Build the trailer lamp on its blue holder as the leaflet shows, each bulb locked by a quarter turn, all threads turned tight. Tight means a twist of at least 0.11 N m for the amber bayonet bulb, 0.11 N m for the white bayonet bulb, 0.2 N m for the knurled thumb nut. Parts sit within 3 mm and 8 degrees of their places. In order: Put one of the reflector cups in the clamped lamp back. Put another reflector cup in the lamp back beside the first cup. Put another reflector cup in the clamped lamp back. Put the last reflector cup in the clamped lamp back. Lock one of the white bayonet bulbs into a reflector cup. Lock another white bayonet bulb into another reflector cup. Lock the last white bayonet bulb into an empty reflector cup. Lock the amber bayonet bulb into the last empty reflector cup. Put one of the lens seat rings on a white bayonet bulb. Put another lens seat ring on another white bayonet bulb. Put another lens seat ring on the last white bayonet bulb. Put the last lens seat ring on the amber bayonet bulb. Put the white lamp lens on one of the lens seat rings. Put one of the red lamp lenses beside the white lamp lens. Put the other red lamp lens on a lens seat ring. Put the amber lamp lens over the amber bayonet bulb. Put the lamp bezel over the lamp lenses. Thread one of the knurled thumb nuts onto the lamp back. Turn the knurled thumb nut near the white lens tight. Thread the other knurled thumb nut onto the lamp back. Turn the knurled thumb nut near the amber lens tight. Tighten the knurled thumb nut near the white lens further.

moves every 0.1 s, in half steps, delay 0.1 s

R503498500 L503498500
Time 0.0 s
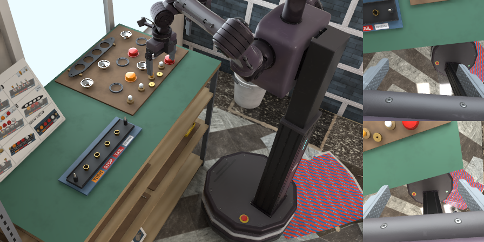C547 R525751619500600500564500577110e604654623 L489737535500600500564500577110e541663480

R503494500 L503494500
R503482500e496486499 L504482501e497482503
R504466501e496468502 L504466501e496466502
R504454501e497460500 L506454500e497456503
R504450498e499460499 L506448500e500456506
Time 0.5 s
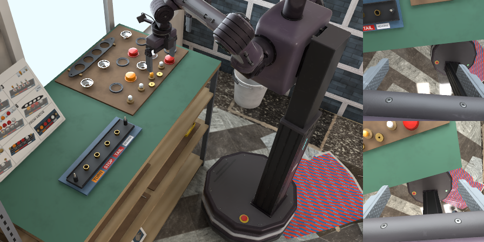C547 R525747619500600500564500577110e605650623 L488733536500600500564500577110e541659480

R503452500e497462497 L503450500e499456507
R503458500e496462499 L503458500e496460504
R503460500e496462499 L503460500e495460503
R503462500e494462500 L503460500e496460502
R504460501e494462500 L503460500e497458503
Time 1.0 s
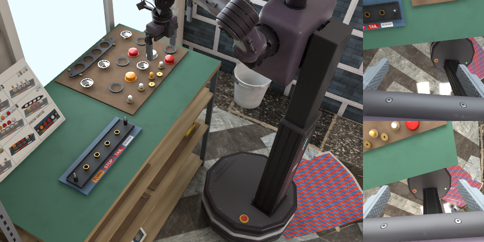C547 R525734619500600500564500577110e605639623 L489720535500600500564500577110e541647480

R504462501e494462500 L504462501e496460502
R504470501e490464502 L504470501e490464499
L503486500
R503498500 L503496500
hold
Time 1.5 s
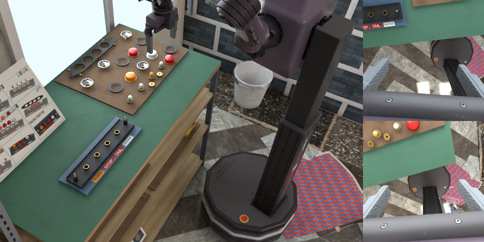C547 R525726619500600500564500577110e604629623 L489712535500600500564500577110e541638480

hold
hold
hold
B500500503
B501501510
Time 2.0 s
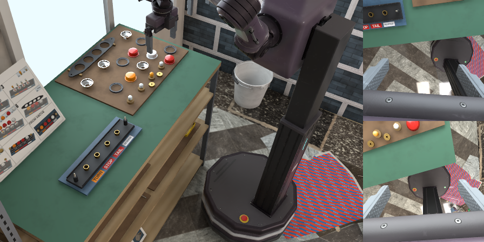C547 R525726619500600500564500577110e604629623 L489712536500600500564500577110e541638480

B503502518
B504503525
B505504532
B506505539
B506506546
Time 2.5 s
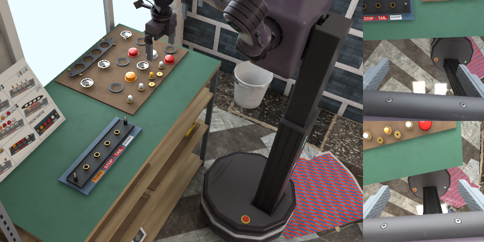C547 R517726610500600500557500582110e597629622 L488712524500600500557500582110e545638474

B507506552
B508507558
B509507563
B509508567
B510509571
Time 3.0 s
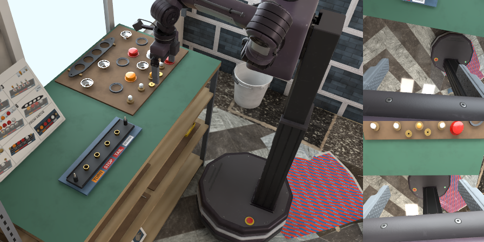C547 R501726587500600500537500593110e578629617 L492712496500600500537500593110e558638461

B510509575
B510509577
B511510579
B511510581
B511510581
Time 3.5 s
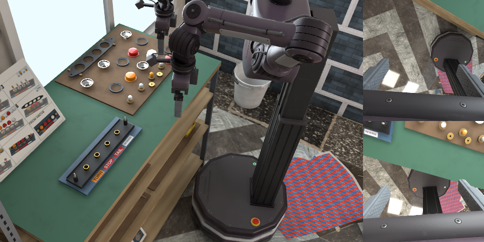C547 R490726555500600500512500599110e554629602 L505712465500600500511500599110e580638447

B511510581
B511510580
B511510578
B511509576
B510509574
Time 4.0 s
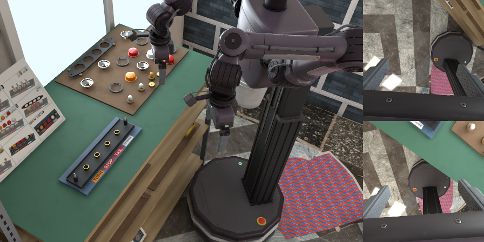C547 R487726515500600500480500598110e534629580 L530712434500600500480500598110e606638441

B509509570
B509508565
B509507561
B508507556
B507506549
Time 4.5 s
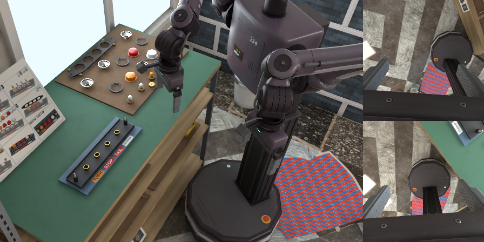C547 R496726482500600500455500589110e523629557 L558712415500600500455500589110e630638442

B506505543
B505504537
B504503530
B503502522
B502502515
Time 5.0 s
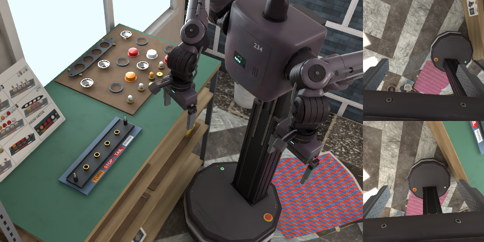C547 R505726463500600500441500581110e519629542 L577712408500600500441500580110e643638445

B501501507
hold
hold
hold
hold
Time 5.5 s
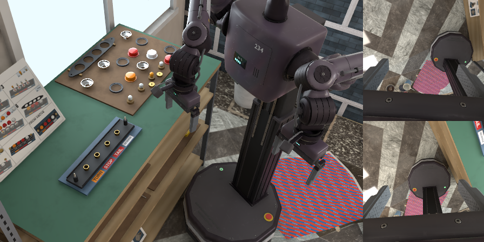C547 R506726461500600500439500579110e519629539 L579712407500600500439500579110e645638446

hold
R496506513500504500460
R490516526500508500500
R481530548500516500500
R473544570499524499500
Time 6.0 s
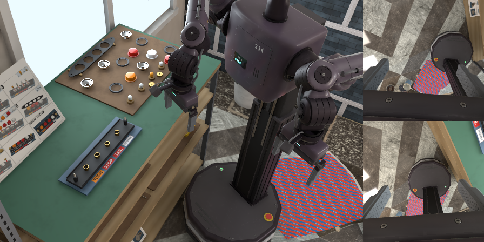C547 R504729464500600500443500582110e518629540 L580712407500600500439500579110e645638446

R465558587499534499500e430514545
R460568599500542500500e400534555
R458572604500546500500e387552563
R456572603501550501500e389568570
R458570604501554501500e397584577
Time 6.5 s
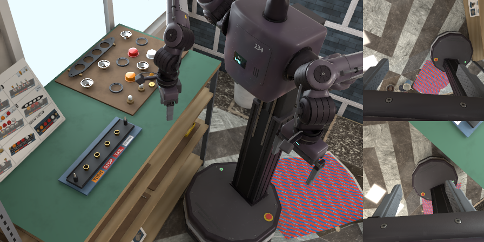C547 R494747489501600499477501597070e496636555 L579712407500600500439500579110e645638446

R458572604501556501500e409598587
R459572603500558500500e425608596
R459572603500560500500e445616604
R458572604501562501500e469614607
R456572606501564501500e496594604
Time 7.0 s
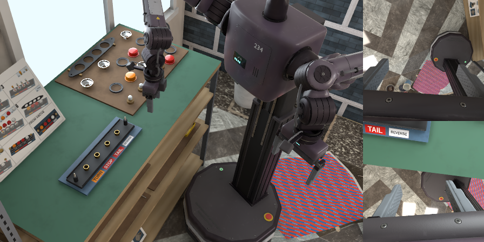C547 R483765515501600499527501596070e473664582 L579712407500600500439500579110e646638446

R458566604501566501500e514588604
R461562607501566501500e531588606
R461556613500566500500e553580609
R463546617499568501500e569568602
R466536622501568501500
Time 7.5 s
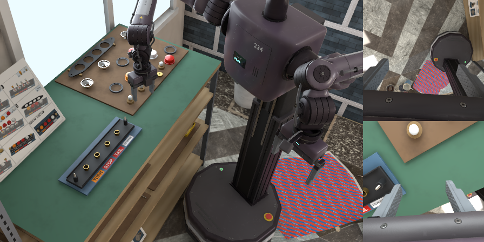C547 R471784544501600500579500562070e480689613 L579712407500600500439500579110e646638446

R467526624501566501500
R472516625500568500500e586522566 Le497498497
R475510627500568500500e581504554
R473506629501566501500e572496540
R473504626501564501500e561492531
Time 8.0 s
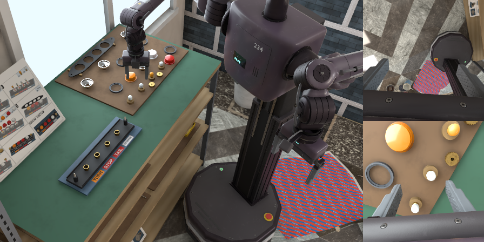C547 R461791583501600499600499493070e504698635 L579712408500600500439500579110e645638446

R473504626501562501500e548486521
R473504629501562501500
R473502629500562500500
R475502627500558500500e514504505
R475504627501556501500e501494501
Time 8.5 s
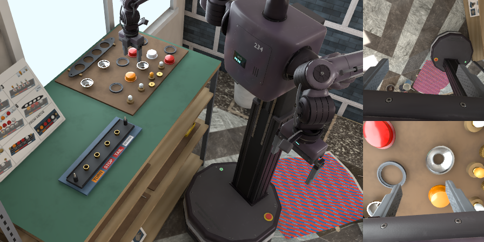C547 R453792616501600499581499442070e517696640 L579712408500600500439500579110e645638446

R476504629501554501500
R475502627501550501500
R473502626501548501500
R477506624501544499500
R478510620500538500500
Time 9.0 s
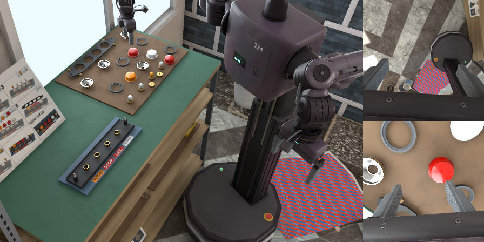C547 R446794652500600499542499409070e512695638 L579712408500600500439500579110e645638446

R480516603501528501500
R482522583503518503500
R489524549
R500524518503500500500
R506516503
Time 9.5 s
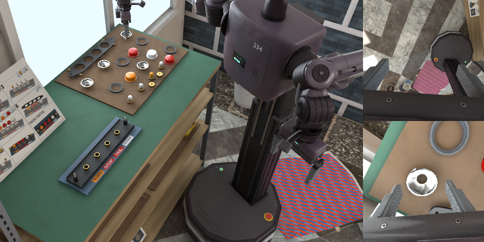C547 R440800677500600499520499402070e493699627 L579712408500600500439500579110e645638446

R504506498
hold
hold
hold
hold
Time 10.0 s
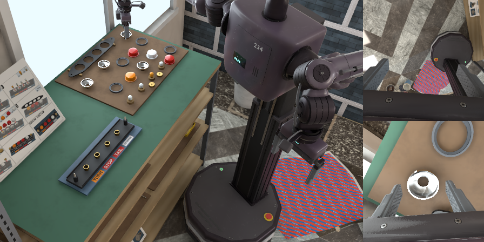C547 R440802677500600500520500402070e493700627 L579712408500600500439500579110e645638446

R504496498
R507494498
hold
hold
hold
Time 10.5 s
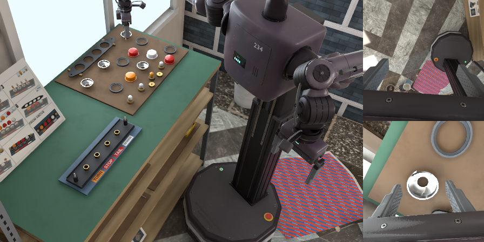C547 R440801677500600500520500402070e493699627 L579712408500600500439500579110e645638446

R500508500
R500516500
R500520500
R501518501
R503510500
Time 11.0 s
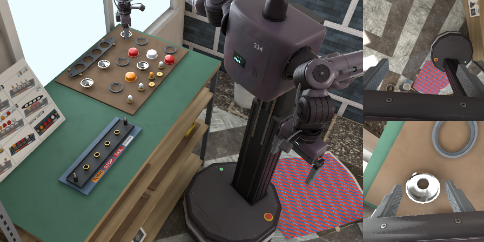C547 R440805677500600500520500402070e492700626 L579712408500600500439500579110e645638446

hold
hold
R503496500499500501478
hold
hold
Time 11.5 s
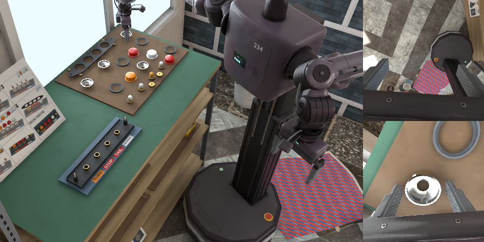C547 R440806677500600500520500402070e492701626 L579712408500600500439500579110e645638446

hold
hold
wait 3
R503484500
R501470496
R503458476500502500500
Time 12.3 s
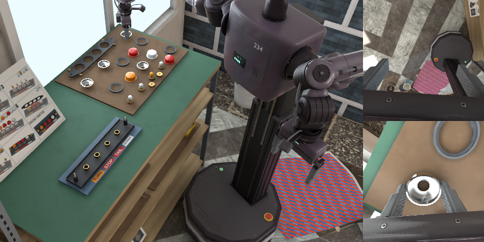C547 R440806678500600500520500402054e492700626 L579712408500600500439500579110e645638446

R506450449500504500500e533476527
R509460412500516497500e552468538
R511474383500530497500e559476539
R507480369500542500500
R505486365499548501500
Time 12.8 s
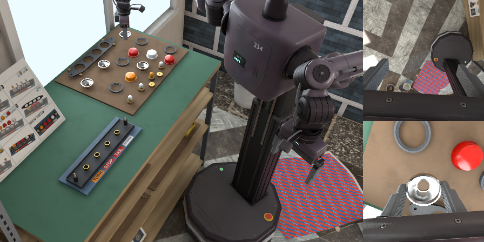C547 R441796660500600501508500400054e504694634 L579712408500600500439500579110e645638446

R505492365499552499500
R504492367499556499500
R505490368499560499500
R508490368500564500500e481512491
R508490368500566500500e472514483
